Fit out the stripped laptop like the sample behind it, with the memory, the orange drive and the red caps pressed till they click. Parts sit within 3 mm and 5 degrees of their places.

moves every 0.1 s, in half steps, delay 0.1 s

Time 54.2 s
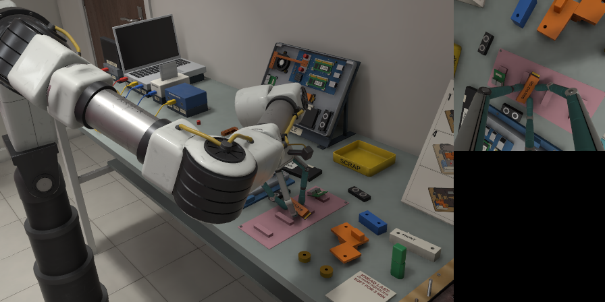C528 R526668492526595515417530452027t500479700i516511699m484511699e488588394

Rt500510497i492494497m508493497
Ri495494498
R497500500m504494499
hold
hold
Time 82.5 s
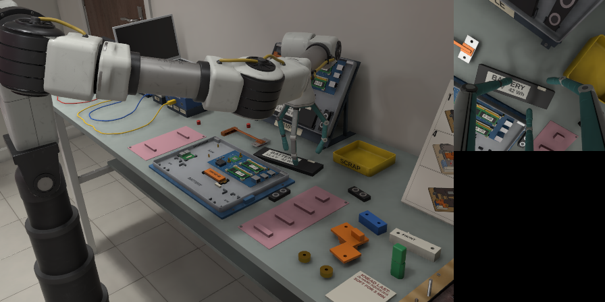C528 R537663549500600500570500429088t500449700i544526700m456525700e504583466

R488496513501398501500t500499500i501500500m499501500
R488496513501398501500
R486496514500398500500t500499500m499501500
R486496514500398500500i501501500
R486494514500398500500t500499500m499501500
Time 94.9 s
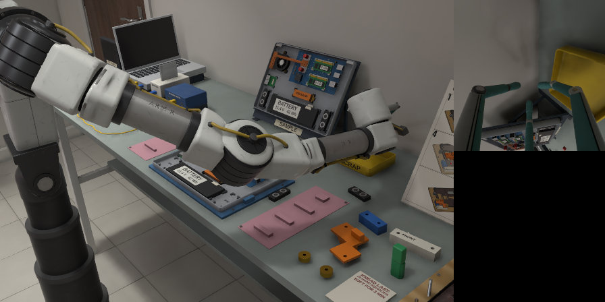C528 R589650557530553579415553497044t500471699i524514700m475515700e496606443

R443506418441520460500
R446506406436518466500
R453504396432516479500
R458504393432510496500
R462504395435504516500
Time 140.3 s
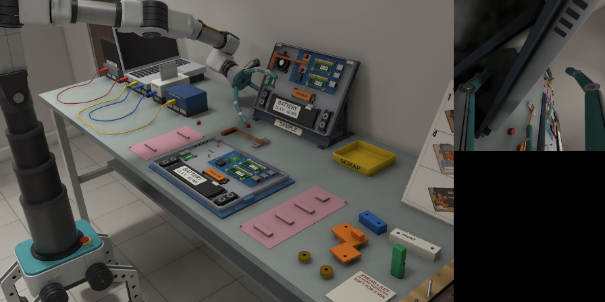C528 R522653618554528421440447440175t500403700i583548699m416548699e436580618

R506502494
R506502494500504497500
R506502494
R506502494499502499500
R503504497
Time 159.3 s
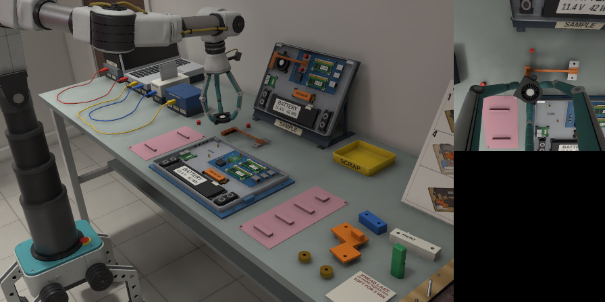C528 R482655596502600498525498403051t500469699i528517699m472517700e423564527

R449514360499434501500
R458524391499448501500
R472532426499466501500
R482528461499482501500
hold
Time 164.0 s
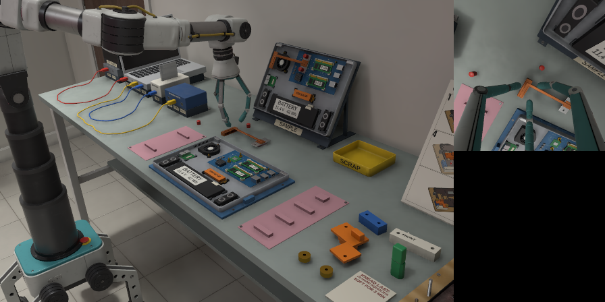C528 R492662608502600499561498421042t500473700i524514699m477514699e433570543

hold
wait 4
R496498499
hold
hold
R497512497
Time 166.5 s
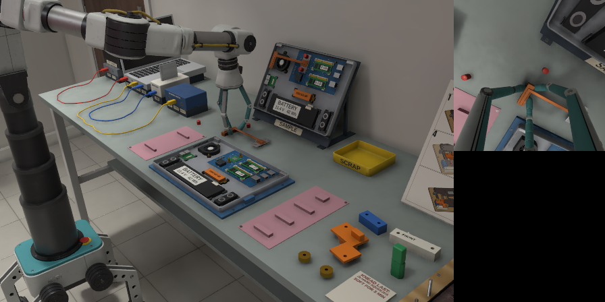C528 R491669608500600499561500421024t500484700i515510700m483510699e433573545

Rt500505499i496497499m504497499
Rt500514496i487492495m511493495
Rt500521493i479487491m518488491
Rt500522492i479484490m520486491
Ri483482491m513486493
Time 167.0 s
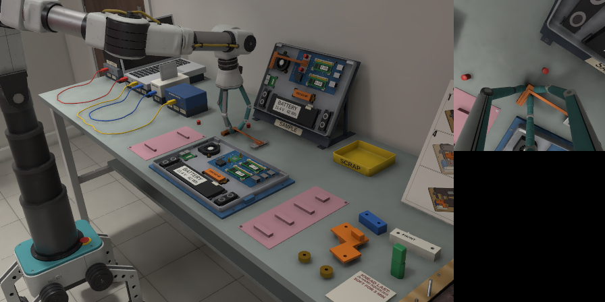C528 R491669608500600499561500421014t500485699i510510698m491509697e433573544

Rt500520493i486482492m510486495
Ri487481492m509486495
hold
Ri488480492m508485495
hold
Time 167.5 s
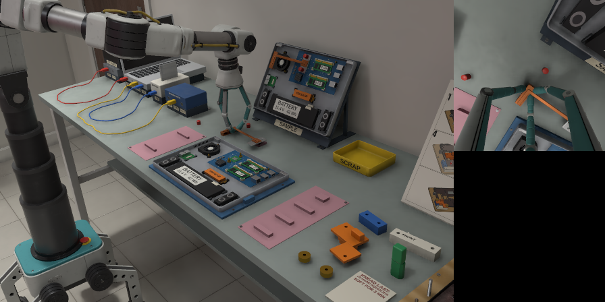C528 R491669608500600500561500421012t500485699i508509698m493508697e433573545

Ri488479492m507485495
R497494500
R497476500t500521492i489479492m506486496
R494456497
R484438479503498503500t500522492i490479492m505486496
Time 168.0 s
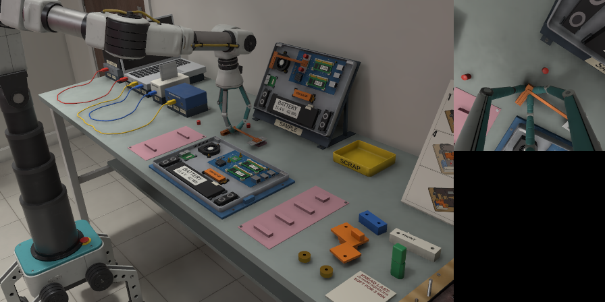C528 R491669608500600499561500421012t500484699i509508698m493507697e433573544

R467432454506496506500
R446446423510492510500i491479493m503487497
R433464400510490513500
R424486388512490514500
R424500388512490514500m502486497
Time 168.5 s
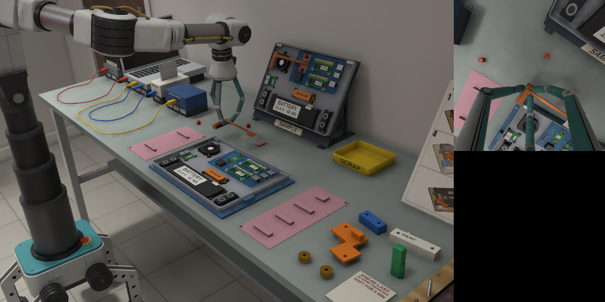C528 R483658597495600504564506423012t500484699i509507698m493506697e424567529

R434506407512492511500
R448508428510492510500
R465506455i491480493m502485496
hold
hold
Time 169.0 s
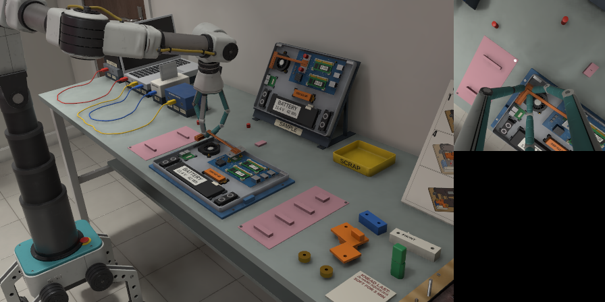C528 R473660582489599510567515427012t500483699i509507698m492506697e415563518

hold
hold
hold
R501500501496500504500
R506506503492500509500
R507512504492500509500t500524491m502486497
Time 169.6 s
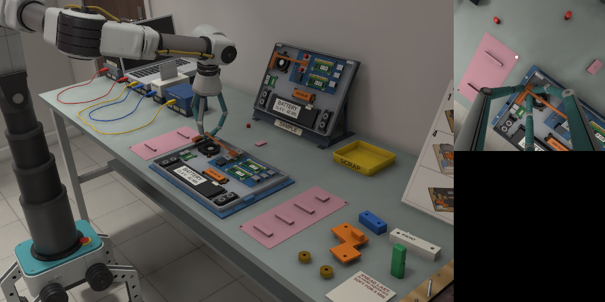C528 R472660581487599510567516428012t500483699i509507697m492505697e416564519

R504516504493500507500
hold
R497506500t500518494i494486496m503492498
Rt500506498i498495498m500496499
Rt500499500i501500500m499500500
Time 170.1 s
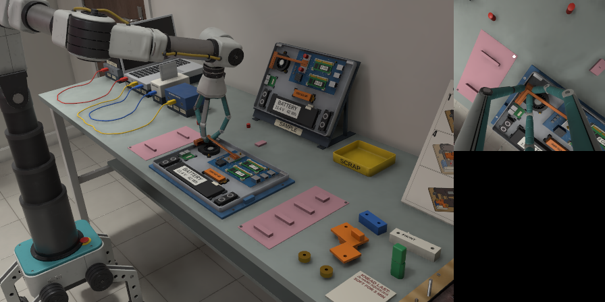C528 R473663581483598506566516427013t500483699i509507698m492506697e418566522

Rt500499500i501501500
Rt500499500i502501500m498501500
Rt500499500m498500500
Rm498500500
hold
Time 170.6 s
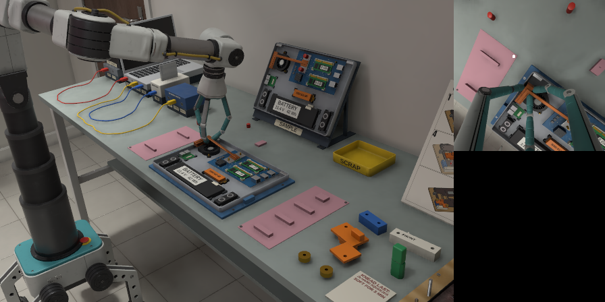C528 R473663581483598506566516427018t500480700i511509698m490507698e418566522

Rt500501500i503501501m496502501
Ri504501501m495502501
Ri505501501m495502501
hold
Ri502500501
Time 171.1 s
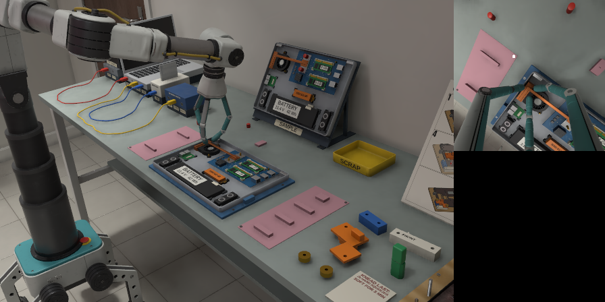C528 R473663581483598506566516427023t500481700i515510699m485509699e418566522

Rm499501501
hold
R497494500
R499478504498500493500
R500462508495498485500
R503456523486496462500
R508462535479496438500
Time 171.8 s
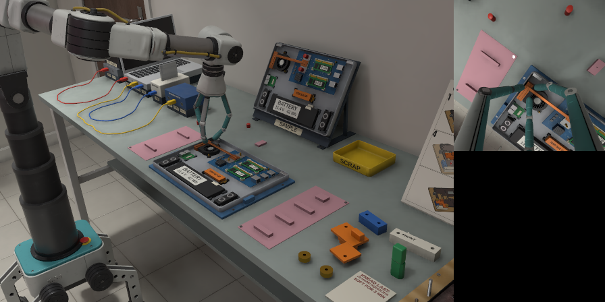C528 R473661581485599506567514427026t500481700i517510700m483510700e418565521

R514468546473494421500t500499500
R520474555471494411500t500500499
R530478567470492407500t500501500
R543482580473490410500t500501500e545526554
R566488596483486437500e558528575
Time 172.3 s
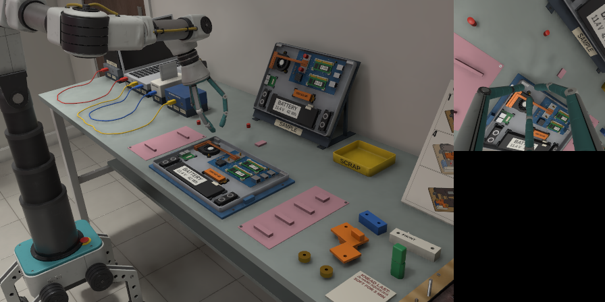C528 R479656588532594488565469431026t500481699i517510700m483510700e417563520

R584494606495486473500i499499500m501499500
R591506599505486521500i499500500
R588516584512488556500
R578518569517492577500
R568516559522492582500
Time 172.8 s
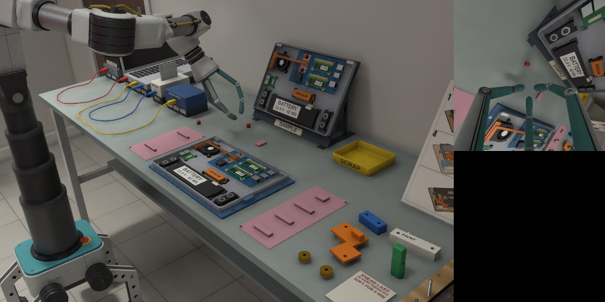C528 R495656605546588486566456439024t500481699i516510699m484509700e429568536

R553518548520494572500
R538524536517496555500
R522520521512496534500
R507514510506498517500
R500504503
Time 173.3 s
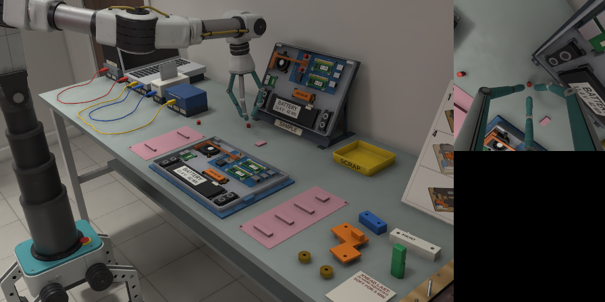C528 R504661615502600498579497439024t500481699i516510699m484509700e437573555

hold
hold
hold
R497510503
R497522503501500499500
R497532503
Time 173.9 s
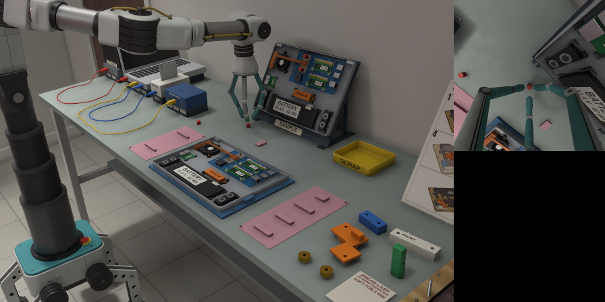C528 R504663616500600500579500439024t500481699i516510699m484509700e438575557

R499532501
R497522500
R497512500
hold
Rt500502500i498498500m503499500
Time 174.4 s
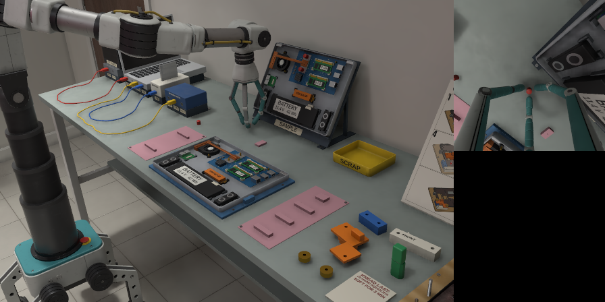C528 R504668616500600500579500439024t500481699i516510699m484509700e438577558

Rt500505500i496497500m505498500
Ri496497500m505498500
Rt500505500i496498500m504497500
Rt500505500i496498500m504497500
Rt500505500i496498500m504497500
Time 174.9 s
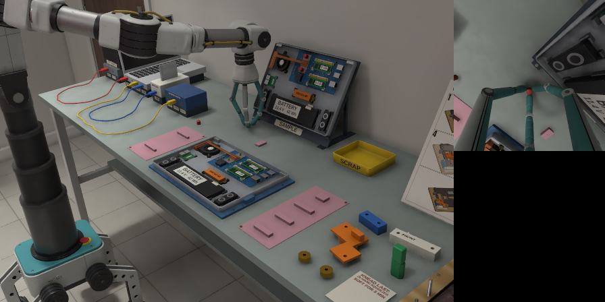C528 R504668616500600500579500439013t500487699i511507699m489507700e438577558

Rt500501500i499499500m501499500
Rt500504498i494496497m506496497
Rt500508497i489493495m512493495
Rt500510496i488493494m513493494
Ri489494496m512493495
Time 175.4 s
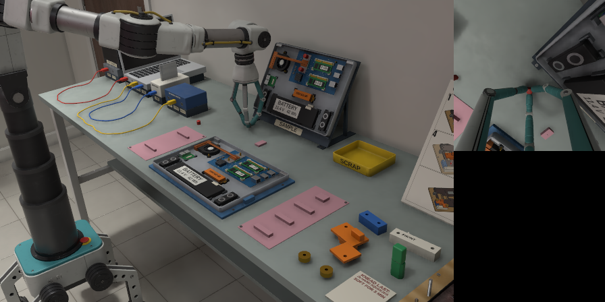C528 R504668616500600500579500439008t500489699i509505699m491505699e438577558

hold
Ri489493496
Rt500508497
hold
hold
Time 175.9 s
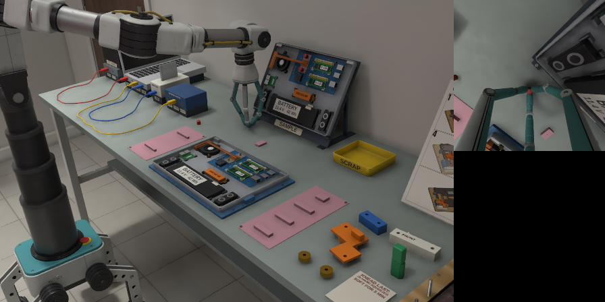C528 R504668616500600500579500439008t500490699i509505699m492506699e438577558

R496476502
R496454496
R492436470499496499500
R489434439500492500500
R484446401500488500500
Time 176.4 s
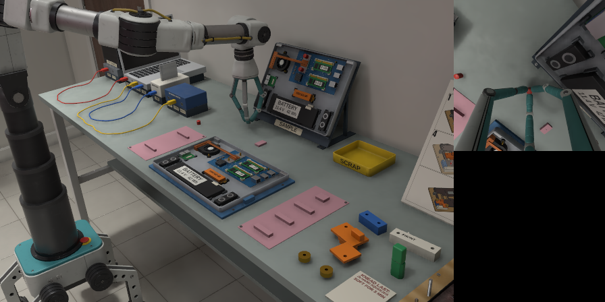C528 R504664615500600500579500439008t500489699i509505699m492506699e437574556

R480462373500484500500
R479476358500482500500
R477486353500480500500
R477494353500480500500m511492495
R477500356499482501500
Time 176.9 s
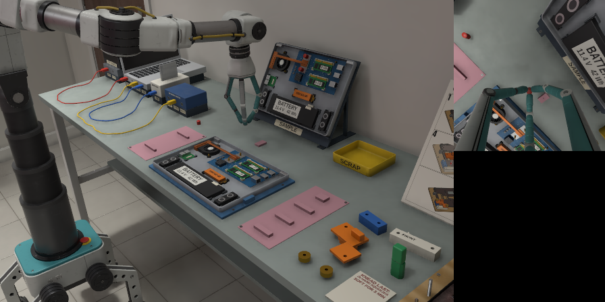C528 R501657589501600500586499449008t500489699i509505699m492506699e428568534

R479506360499482501500
R479510369499484501500
R483512387500486500500
R485510411500488500500
R490506444
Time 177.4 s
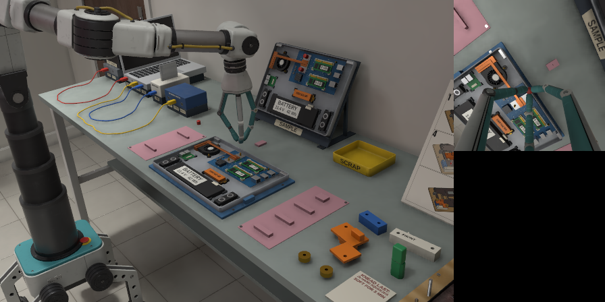C528 R497659564500600500591500459008t500489699i509505699m491505699e418565522

hold
hold
hold
hold
R499504501
R500510503
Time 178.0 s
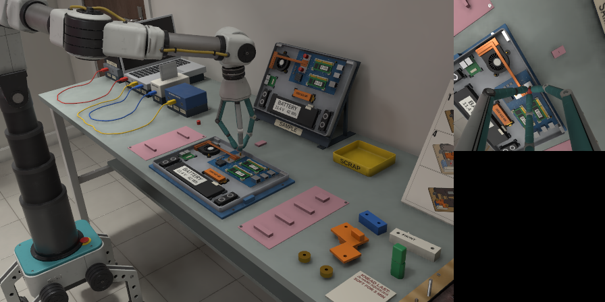C528 R496660558500600500592500461008t500489699i509505699m491505699e417564520

R500516503
R500516503
hold
Rt500506498i491494496m508494496
R496500502t500502499i497498499m503498499
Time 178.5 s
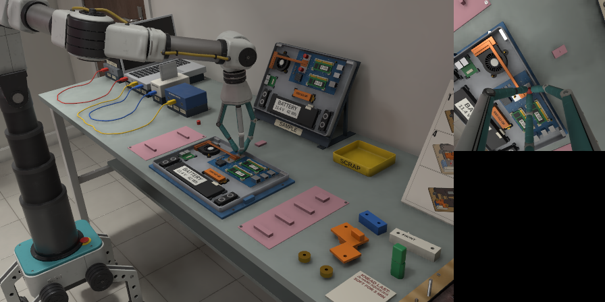C528 R497663559500600500592500461008t500489699i509505699m491505699e418565521

Rt500499500i501500500m499500500
Rt500499500i501501500m499501500
R497496500t500499500i502501500m499501500
Rt500498500i502501500m498501500
Rt500496500i503502500m497502500
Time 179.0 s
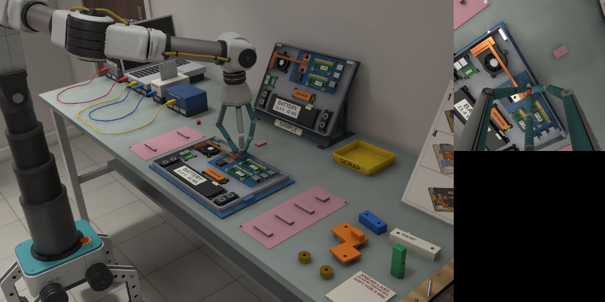C528 R497663559500600500592500461012t500487699i511506699m489506699e418565521

Rt500497500i503502500m496502500
Rt500498500i503502500m497502500
Rt500499500
hold
hold
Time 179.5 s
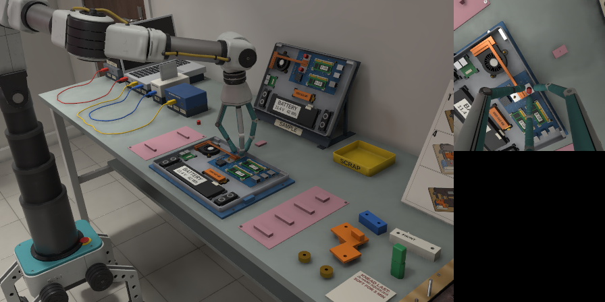C528 R497663559500600500592500461022t500483699i515509699m485509700e418565521

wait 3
R497496503
hold
hold
R496484502t500501500i497498499m503498499
R496474502t500505499i493496498m507496498
R497474500t500503500i497498500m503498500
R496480502i497498499m503498499
Ri501501501m498501501
